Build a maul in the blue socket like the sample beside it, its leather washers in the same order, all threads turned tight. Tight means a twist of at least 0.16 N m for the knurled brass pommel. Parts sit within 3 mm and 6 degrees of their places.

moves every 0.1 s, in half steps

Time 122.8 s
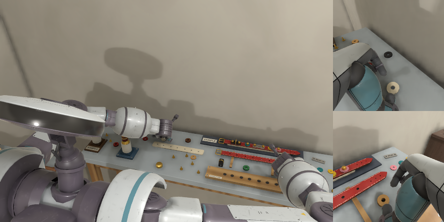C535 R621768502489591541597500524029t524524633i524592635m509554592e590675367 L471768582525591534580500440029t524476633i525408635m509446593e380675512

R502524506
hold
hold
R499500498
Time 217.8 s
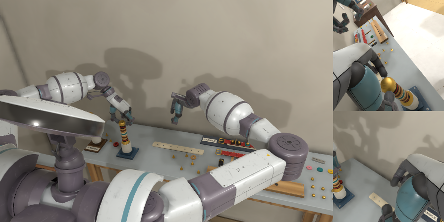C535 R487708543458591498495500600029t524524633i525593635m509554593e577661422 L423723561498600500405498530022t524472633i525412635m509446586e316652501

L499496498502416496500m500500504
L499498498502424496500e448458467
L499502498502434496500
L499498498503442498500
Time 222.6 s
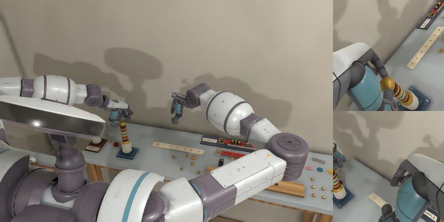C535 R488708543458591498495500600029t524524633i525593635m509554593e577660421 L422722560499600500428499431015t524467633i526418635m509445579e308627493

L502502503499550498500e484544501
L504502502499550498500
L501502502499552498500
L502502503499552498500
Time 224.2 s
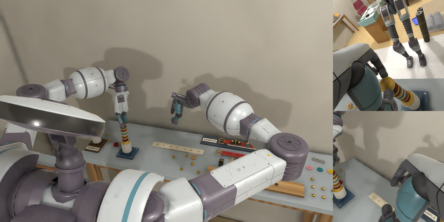C535 R488708543458591498495500600029t524524633i525593635m509554593e577661421 L423723560502600500487500599015t524467633i526418635m509445578e346652512

L500500500500524504500
hold
hold
hold
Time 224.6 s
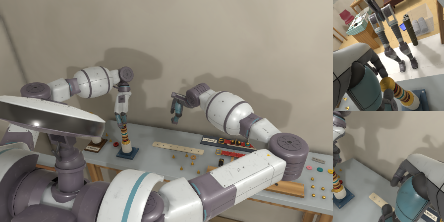C535 R487708543458591498495500600029t524524633i525593635m509554593e577661422 L423723560500600500497500600015t524467633i526418635m509445578e349651512

hold
L500500500t500494498i501507497
Lt500498499i500503499
Lt500501500i500499500
L500498500500496500500
L500500500500478500500t500501500
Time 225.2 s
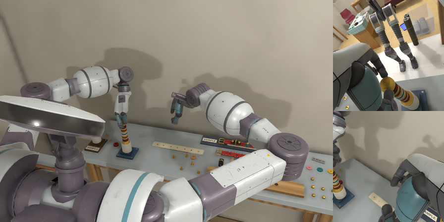C535 R487708543458591498495500600029t524524633i525593635m509554593e577661422 L423722560500600500494500600017t524468633i526416635m509445578e349651512

L501500502500454500500t500501500i500499500
L499502503500424500500t500503500i500498500e435502485
L498502504502402499500t500504500i499497499
L497500502501392497500t500504500i500498500e388494467
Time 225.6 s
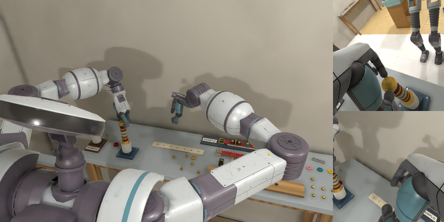C535 R488707543458591498495500600029t524524633i525593635m509554593e576660421 L423723561498600501440498580022t524471633i525413635m509445578e337652509

L494502499500390496500t500501500m500501503
L496498500501394497500m500500507e388482456
L498498501502398496500t500499500m500500507
L500498500502408496500m500500508e421466458
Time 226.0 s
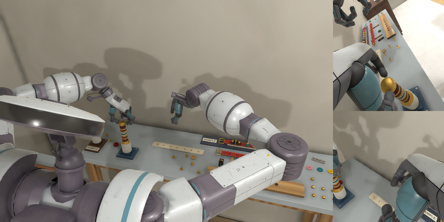C535 R487708543458591498495500600029t524524633i525593635m509554593e577661421 L423723561498600499402498517022t524472633i525413635m509445585e316648501

L499500498502420496500m500500507
L499496498502428496500m500501505
L498502497501436497500e472452478
L497500499502442499500
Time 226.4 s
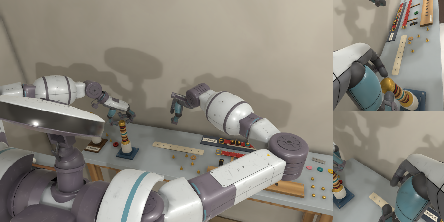C535 R487708543458591498495500600029t524524633i525593635m509554593e576660421 L422723561500600499405499467022t524472633i525413635m509446591e307639495

L499498498502446499500
L499500498503448501500
L499500498501448502500e500480496
L501500497501446502500e492516498
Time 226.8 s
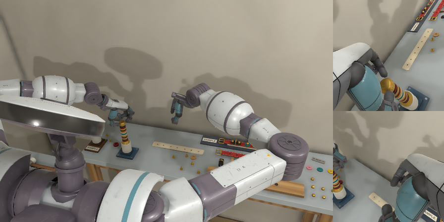C535 R488708543458591498495500600029t524524633i525593635m509554593e576660421 L422722560500600499425499434021t524472633i525413635m509446592e306631493

L499502498503444501500m500500501e489546502
L498502501503444501500e491552504
L498500501503438501500
L500498500501426502500
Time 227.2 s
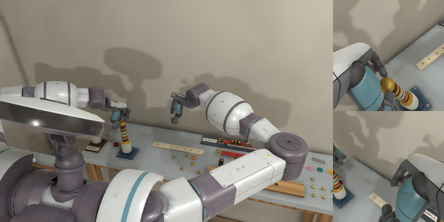C535 R487708543458591498495500600029t524524633i525593635m509554593e577660421 L421723560500600500460500408021t524472633i525413635m509446592e305639494

L501498497501416502500
L501502497501404502500e570502538
L501502497502396503500
L502500499500392504500e607498548
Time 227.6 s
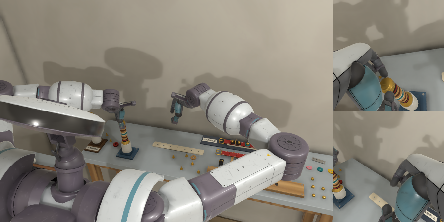C535 R487707543458591498495500600029t524524633i525593635m509554593e576660421 L421722560502600500530500404021t524472633i525413635m509446592e318640501

L501502497499390506500
L502500496499388506500e611510540
L504502495499392506500e606502532
L502500496499412506500e592478521
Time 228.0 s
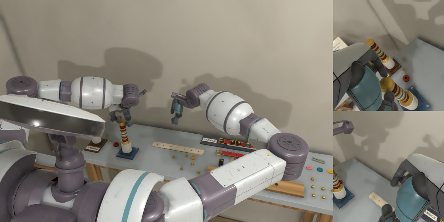C535 R487708543458591498495500600029t524524633i525593635m509554593e577661422 L422723559501600501588499453021t524472633i525413635m509446592e339642509

L501498497498436504500e571460511
L501498497499466503500
L502496499499488503500
L499500498
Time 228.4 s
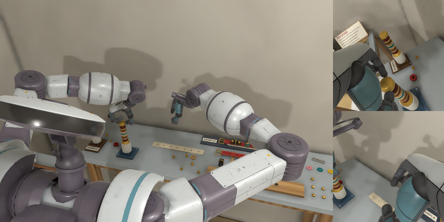C535 R487708543458591498495500600029t524524633i525593635m509554593e577661422 L422722559500600501596500473021t524472633i525413635m509446592e348637511

hold
hold
hold
L502502499499502498500t500497500i500504500
Lt500495500i500505500
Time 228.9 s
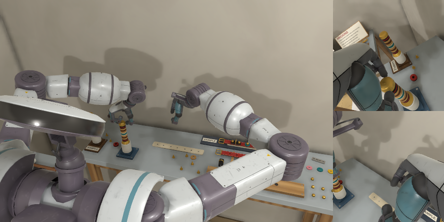C535 R487708543458591498495500600029t524524633i525593635m509554593e577661422 L422723559500600500596500473021t524471633i525414635m509446592e348637511

L500502500500502500500i500505500
L500500500500502500500t500497500i500499500
L500500500500504500500t500496498i501507497m500500499
L500502500500508500500t501489496i503514494m500500496
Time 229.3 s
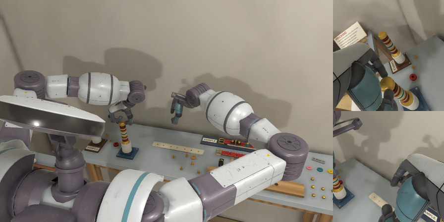C535 R487708543458591498495500600029t524524633i525593635m509554593e577661422 L422723559500600500596500471015t524467633i525416635m509446592e347637511

L500502500500524500500t502483493i504520491e485488495
L500500500500546500500m500500496
L498500501500574500500t502481493i503520491m500500496e441478483
L497502502499598498500m500500496
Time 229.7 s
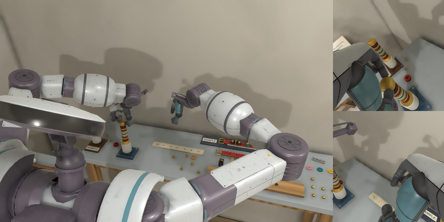C535 R488708543458591498495500600029t524524633i525593635m509554593e577661421 L422723559500600500581500442014t525467633i526418635m509446587e341634509

L497502502499608498500m500500496e400482467
L496504500499610498500m500500496
L500504500499610498500e395502458
L501504502500608496500m500500497
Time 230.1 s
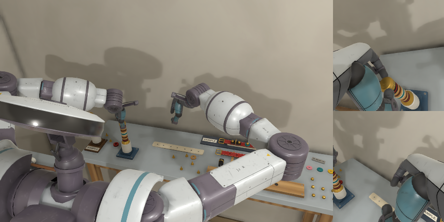C535 R487708543458591498495500600029t524524633i525593635m509554593e576660421 L421723560498600499516500401014t525466633i526418635m509446582e321632501

L501504502500598496500e417510460
L499504503500588496500m500499498e441498467
L501504502498578497500e463488476
L499504503498566497500
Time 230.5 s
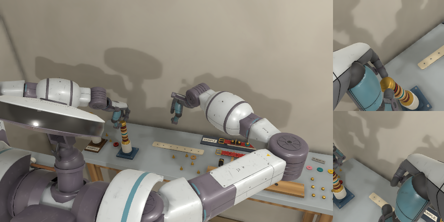C535 R487707543458591498495500600029t524524633i525593635m509554592e577660421 L422722560499600500452499412014t525466633i526418635m509445580e308631495

L501504502498558497500
L499504503498554497500e492502495
L499504503499552498500
L502504503499552498500e489544502
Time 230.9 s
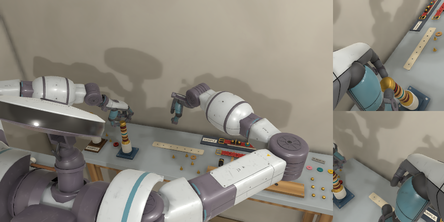C535 R487708543458591498495500600029t524524633i525593635m509554593e577661421 L422723560499600500421499439014t525466633i526418635m509445579e306631493

L504504502499554498500e486576504
L503504501498554497500e493586507
L503504501499554498500e500584507
L503504501497562499500
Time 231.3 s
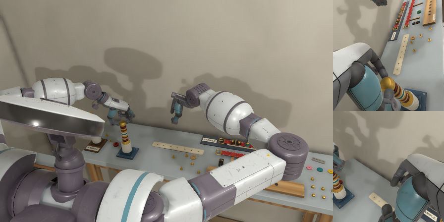C535 R487708543458591498495500600029t524524633i525593635m509554593e576660421 L422723560499600501403500474014t525466633i526418635m509445579e305647494

L504504502497572499500
L506504501497578499500
L504504500497590499500
L504504500497600499500e593526545
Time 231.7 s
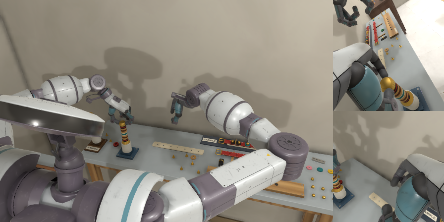C535 R487708543458591498495500600029t524524633i525593635m509554593e576660421 L422723560500600501405500531014t525467633i526418636m509445579e315657500

L506504498497606499500
L506502498497604502500e613506542
L505502497498586504500
L503502498498562504500e573486522
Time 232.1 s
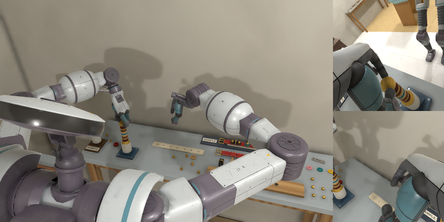C535 R487708543458591498495500600029t524524633i525593635m509554593e576660422 L423723560501600501448500585015t528467633i526418635m509445579e334659508

L502502499497534502500t497481492m500499499
hold
hold
hold
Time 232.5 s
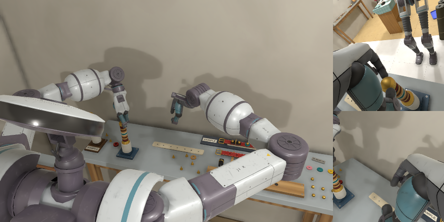C535 R487708543458591498495500600029t524524633i525593635m509554593e576660421 L423723560500600500460500592015t529467633i526418635m509444579e339657510

hold
L503502498498510501500
L502502499498518501500
L502502499498522501500
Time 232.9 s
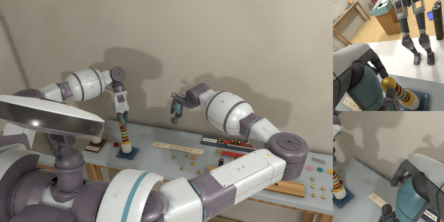C535 R487708543458591498495500600029t524524633i525593635m509554593e576660421 L423723560500600500465500594015t530467633i526418635m509444579e341657510

L502502499498520501500t494481492
L501502497497514499500e514494503
hold
hold
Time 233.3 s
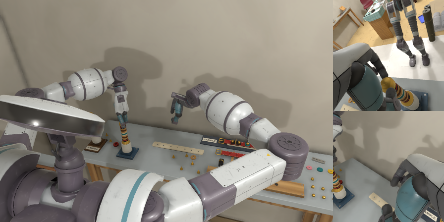C535 R487708543458591498495500600029t524524633i525593635m509554593e576660421 L423723560500600500473500596015t530467633i526418635m509444579e343656511

hold
L503502501t496490497i502511496
L503500501500502500500t500501500i500501500
Li500499500
L502496499t500501500
L502482499t500501500i500499500
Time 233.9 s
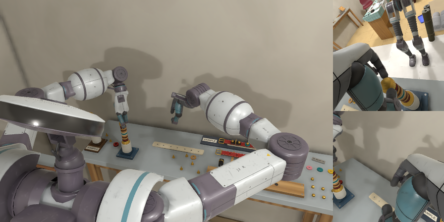C535 R487708543458591498495500600029t524524633i525593635m509554593e576660421 L423722560500600500473500596017t530468634i525417636m509444579e343656511

L503466501i500499500
L502456503500496500500t499505500i499495500m500500501
L503458505498492501500t497508500i499491499m500501506
L505464508498482501500t495510506i498490504m500500507
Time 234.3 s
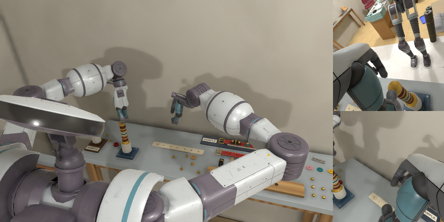C535 R487707543458591498495500600029t524524633i525593635m509554593e576660421 L424714560500600500471500596024t529473634i525412636m509444580e343653511

L509468511500472500500t496510512i498490509m500500507e489482498
L510472515500466500500t495506510i497492510m500500507e483482496
L510472515500466500500t495502504i499496506m500501506e486486497
L510476512500466500500t495500501m500501505e482492495
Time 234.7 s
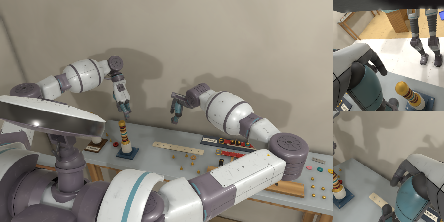C535 R487708543458591498495500600029t524524633i525593635m509554593e577661422 L426708563499600499450500587039t523482645i522401646m509445590e340650510

L511470514502466499500e480486494
L510474512502468499500t501501501
L508478512500470500500t502501500
L505484508499482498500
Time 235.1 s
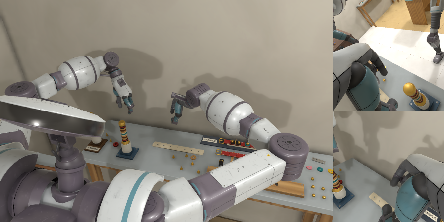C535 R487708543458591498495500600029t524524633i525593635m509554592e577661421 L428702566499600500431500573039t522483645i522401646m509446592e337648509

hold
hold
L498502501502500499500
L500500500
